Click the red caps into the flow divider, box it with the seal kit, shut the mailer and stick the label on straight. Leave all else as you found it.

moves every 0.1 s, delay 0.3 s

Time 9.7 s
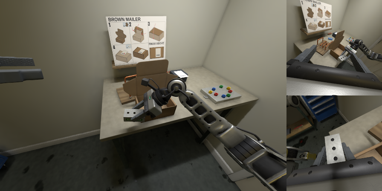C540 R493584315425566496501506600048e583581275 L434525306564530571575496434110e388579254 E505541

R550487480499508500500
R550489480499508501500
R550491479498508501500
R550494479498509500500
R550495480499509500500e533477445
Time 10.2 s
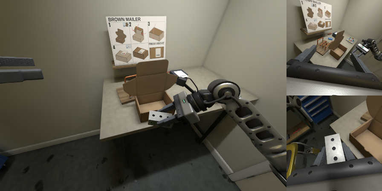C540 R519577304425565507516509598048e605578257 L434525306564530571575496434110e388579254 E505541

R545496481499508500500e529471445
R539498483499507499500e521473450
R536498485499507499500e507490455
R536499485500508499500e495507456
R537501484500509499500
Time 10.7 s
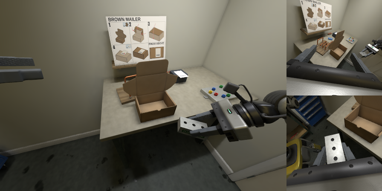C540 R544575293427566517531511594048e621565229 L434525306564530571575496434110e388579254 E505541

R541502481499510499500
R546502478499511499500
R549503476500513499500
R550503474500515498500
R550503473500516497500e471512465
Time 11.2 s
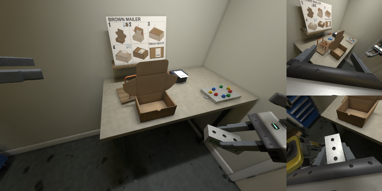C540 R565575283432568528547510588048e613573206 L434525306564530571575496434110e388579254 E505541

R550502472501516497500e476498461
R550500471501517497500e479491461
R550497470502518497500e477496469
R547495471503518497500e477502479
R544494472503517497500
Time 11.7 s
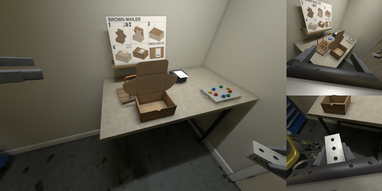C540 R591576269447571547571506570048e599577186 L434525306564530571575496434110e388579254 E505541

R533495478502513497500
R517498489
R505500497500502500500
hold
hold
